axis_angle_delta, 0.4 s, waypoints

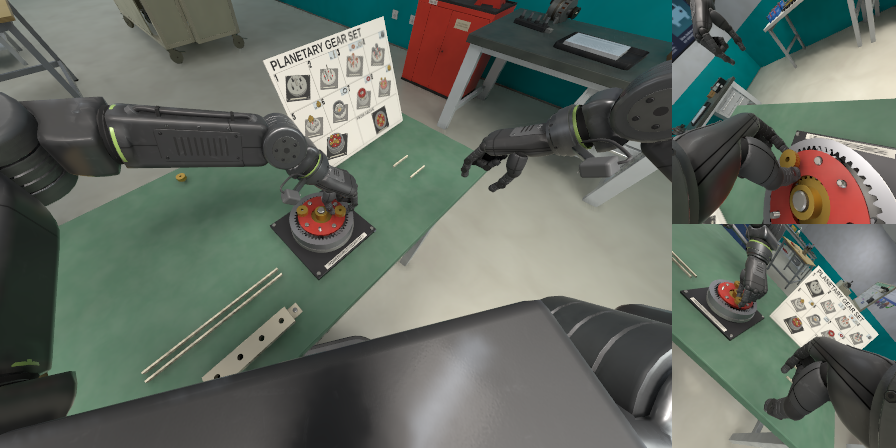R 352 -340 182, 1 0 -100, 82 58 1, 25, tips 12 13 105, 12 66 106, 5 36 62, -9 33 55, -18 33 50. L 410 -89 84, 0 1 -100, 11 99 1, 11, tips 13 -23 105, 13 -55 105, 6 -38 53, -8 -35 48, -18 -34 44. Base. Head -12 57. Camera 122 -16 484, 53 -12 -84, -22 -98 0

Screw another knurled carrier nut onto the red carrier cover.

right position: 0.0 -0.1 0.0; gripper: 2.5; thumb: 0.0 0.0 0.0; index: 0.0 0.0 0.0; middle: 0.0 0.1 0.0; ring: 0.0 0.0 0.0; little: 0.0 0.0 0.0
left position: -0.2 -0.1 0.0; rotation: -0.02 0.02 -1.00 42.9; gripper: 0.0; thumb: 0.1 -1.5 -0.5; index: 0.2 1.3 -0.4; middle: 0.0 0.0 0.0; ring: 0.0 0.0 0.0; little: 0.0 -0.1 -0.1
base: 0.0 0.0 0.0
head: 0.2 -0.1
